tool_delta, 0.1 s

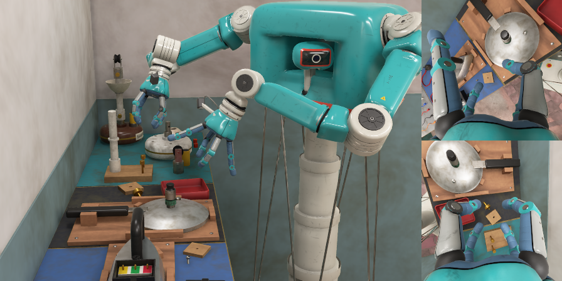R -181 383 1473, -26 89 -37, -71 9 70, 52, tips 0 -33 123, 32 0 123, 0 32 123, -32 0 123. L -24 419 1254, -53 85 -3, -10 -2 100, 52, tips 0 33 123, 90 0 114, 0 -33 123, -90 0 114. Base. Camera 617, 0 29 96, 100 0 0

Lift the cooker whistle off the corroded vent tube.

R499517520489501509501i500500500m500500500r500500500 L503532540500500500501i504500496m500500501r496500496 B500500500
